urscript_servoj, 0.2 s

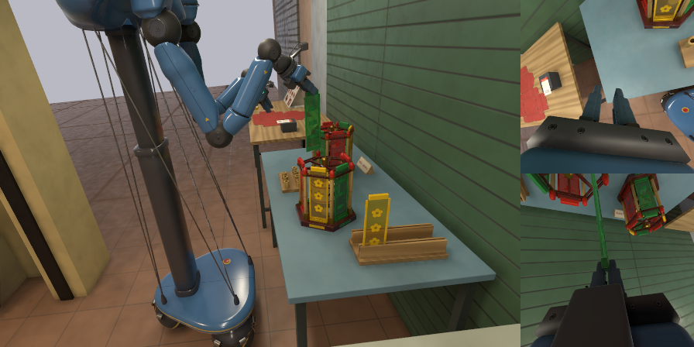R joints -1 14 135 20 -102 165, 547 -133 1258, 67 34 -66, -47 88 -2, 9. L joints 32 -6 129 0 -91 116, 423 426 1085, 44 27 -85, -42 -78 -47, 24. Torso joints 835. Base. Camera 322 -1198 1447, 1 91 -42, 99 -5 -9
servoj([-0.0200, 0.2365, 2.3566, 0.3414, -1.7872, 2.8850]) # right
rq_move(230) # right
servoj([0.5505, -0.1051, 2.2496, 0.0002, -1.5953, 2.0305]) # left
rq_move(190) # left
set_torso([0.835])
set_base([0.000, 0.000, 0.0000])

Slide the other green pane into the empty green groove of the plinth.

servoj([-0.0479, 0.1834, 2.3588, 0.3604, -1.7509, 2.8752]) # right
rq_move(238) # right
servoj([0.5490, -0.1054, 2.2503, -0.0005, -1.5954, 2.0315]) # left
